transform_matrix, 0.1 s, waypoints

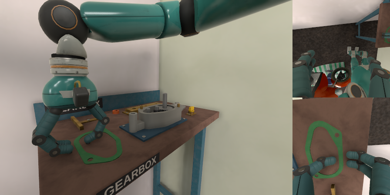R 437 -62 6, 1 0 -100, -15 99 0, 22, tips 0 -20 129, 12 19 130, -12 19 131. L 366 328 345, 0 0 -100, 0 -100 0, 126, tips 0 75 145, 12 -74 147, -12 -74 147. Base. Head -34 10. Camera 170 -52 149, 81 -56 -17, -57 -82 0
right matrix: -0.989 -0.147 0.008 0.437 -0.147 0.989 0.001 -0.062 -0.008 0.000 -1.000 0.006; gripper: 0.022; thumb: 0.000 -0.020 0.129; index: 0.012 0.019 0.130; middle: -0.012 0.019 0.131
left matrix: 1.000 0.000 0.001 0.366 0.000 -1.000 0.000 0.328 0.001 0.000 -1.000 0.345; gripper: 0.126; thumb: 0.000 0.075 0.145; index: 0.012 -0.074 0.147; middle: -0.012 -0.074 0.147
base: 0.000 0.000 0.000
head: -0.601 0.166

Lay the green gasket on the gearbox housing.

right matrix: -0.987 -0.160 0.003 0.437 -0.160 0.987 0.011 -0.061 -0.005 0.010 -1.000 0.001; index: 0.012 0.019 0.131
left matrix: 1.000 0.000 0.001 0.367 0.000 -1.000 0.000 0.329 0.001 0.000 -1.000 0.345
